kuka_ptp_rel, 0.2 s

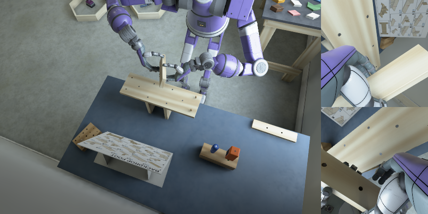R joints 104 75 -77 124 111 -57 101, 410 -123 277, -22 93 -31, 53 -15 -84, 67, tips 15 6 124, 21 87 126, 4 87 125, -13 88 122. L joints 64 37 -53 129 -142 39 -7, 465 -77 301, 25 -91 32, -50 17 85, 48, tips 15 -14 125, 21 -77 125, 4 -77 126, -13 -77 122. Torso joints 423. Base. Camera 1007 196 1194, -36 -22 -91, -37 93 -8

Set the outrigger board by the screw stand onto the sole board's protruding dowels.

R: PTP_REL {A1 -0.05, A2 1.67, A3 1.19, A4 -2.26, A5 2.99, A6 -2.19, A7 -3.89}
L: GRIP(33.1)
L: SET_thumb({thumb_x -0.6, thumb_y 3.1, thumb_z 1.5})
L: SET_index({index_x 0.0, index_y -1.5, index_z 1.0})
L: SET_middle({middle_x 0.3, middle_y -1.0, middle_z 0.5})
L: SET_ring({ring_x -0.2, ring_y -1.1, ring_z -0.1})
